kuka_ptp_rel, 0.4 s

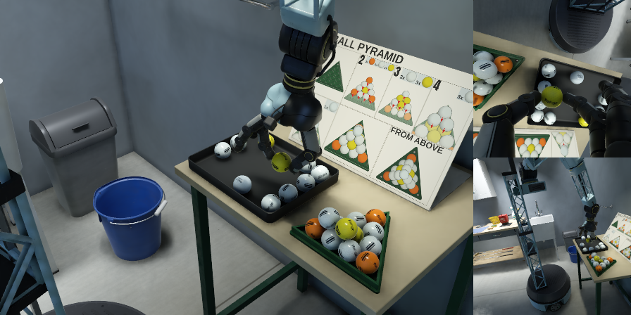R joints 77 79 29 104 -74 26 -84, 408 -386 133, 0 17 -99, 1 99 17, 37, tips 0 -32 176, 30 94 176, 0 29 178, -30 98 176. Torso joints 917. Camera -353 -851 736, 66 51 -56, 59 -80 -3

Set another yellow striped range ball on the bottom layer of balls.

PTP_REL {A1 5.33, A2 2.28, A3 3.42, A4 -7.97, A5 6.17, A6 5.46, A7 -8.75}
GRIP(22.9)
